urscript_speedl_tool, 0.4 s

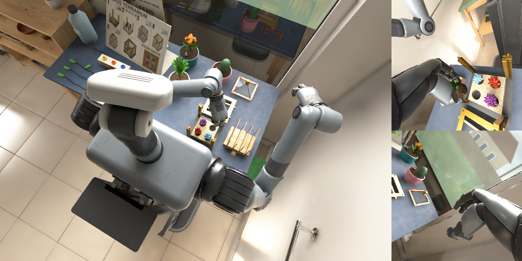R 435 750 400, 22 94 26, -10 -24 97, 51, tips 17 13 123, 27 80 124, 6 80 124, -13 40 66. L 117 910 388, 4 99 9, -37 -7 93, 25, tips 16 -23 124, 25 -65 125, 6 -64 125, -14 -43 56. Base. Camera 1924, 3 94 34, 100 -3 0

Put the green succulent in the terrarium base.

speedl(in_tool([0.000, 0.000, 0.000, 0.00, 0.00, 0.00]), a=5) # right
rq_move(120) # right
set_thumb([0.000, 0.000, 0.000]) # right
set_index([0.000, 0.000, 0.000]) # right
set_middle([0.000, 0.000, 0.000]) # right
set_ring([0.000, 0.000, 0.000]) # right
speedl(in_tool([0.002, -0.001, 0.046, 0.00, 0.00, 0.00]), a=5) # left
rq_move(226) # left
set_thumb([0.000, 0.000, 0.000]) # left
set_index([0.000, 0.000, 0.000]) # left
set_middle([0.000, 0.000, 0.000]) # left
set_ring([0.000, 0.000, 0.000]) # left
set_base([0.000, 0.000, 0.000])
